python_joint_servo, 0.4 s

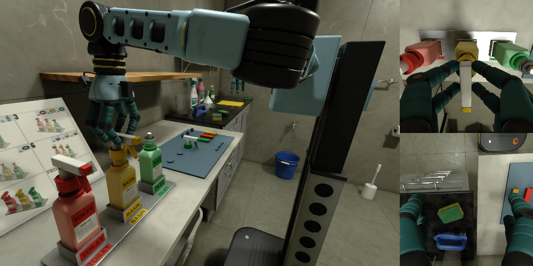R joints 154 90 -138 127 -80 102 129, 348 -347 255, 0 0 -100, 0 100 0, 112, tips 19 -66 131, 19 66 131, -19 66 131, -19 -66 131. L joints 58 90 -50 94 -91 97 -83, 404 521 223, 1 2 -100, 5 -100 -2, 15, tips 19 15 131, 19 -17 131, -19 -16 131, -19 16 131. Torso joints 768. Base. Camera 70 795 376, 39 -86 -34, -90 -43 4
right.servo_j([2.690, 1.568, -2.413, 2.224, -1.396, 1.788, 2.245])
right.gripper.move(0.112)
right.move_thumb(0.019, -0.066, 0.131)
right.move_index(0.019, 0.066, 0.131)
right.move_middle(-0.019, 0.066, 0.131)
right.move_ring(-0.019, -0.066, 0.131)
left.servo_j([1.012, 1.575, -0.870, 1.649, -1.580, 1.698, -1.454])
left.gripper.move(0.015)
left.move_thumb(0.019, 0.015, 0.131)
left.move_index(0.019, -0.017, 0.131)
left.move_middle(-0.019, -0.016, 0.131)
left.move_ring(-0.019, 0.016, 0.131)
torso.move(0.768)
base.move(0.000, 0.000, 0.000)

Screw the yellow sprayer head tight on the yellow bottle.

left.servo_j([1.010, 1.577, -0.872, 1.651, -1.580, 1.694, -1.451])
left.gripper.move(0.024)
left.move_thumb(0.019, 0.020, 0.131)
left.move_index(0.019, -0.020, 0.131)
left.move_middle(-0.019, -0.019, 0.131)
left.move_ring(-0.019, 0.020, 0.131)
